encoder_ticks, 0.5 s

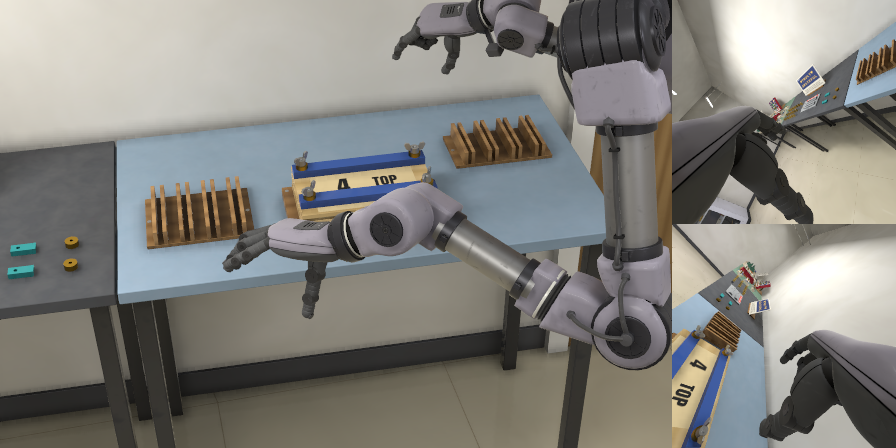R joints -20 18 130 0 -51 0, 433 -343 310, 40 -23 -89, 91 21 35, 54, tips 15 -1 124, 25 93 126, 5 43 74, -11 40 66, -27 38 59. L joints -20 18 130 0 -50 0, 432 342 310, 41 23 -89, -91 21 -36, 96, tips 15 12 123, 26 -105 124, 5 -106 125, -16 -106 122, -40 -102 103. Torso joints 658. Base. Camera -85 1400 1264, 30 -75 -59, -94 -35 -3
1823,2253,3528,2047,1471,2048,54,15,-1,124,25,93,126,5,43,74,-11,40,66,-27,38,59,1818,2253,3527,2048,1483,2047,96,15,12,123,26,-105,124,5,-106,125,-16,-106,122,-40,-102,103,658,0,0,2048

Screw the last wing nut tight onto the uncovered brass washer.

done
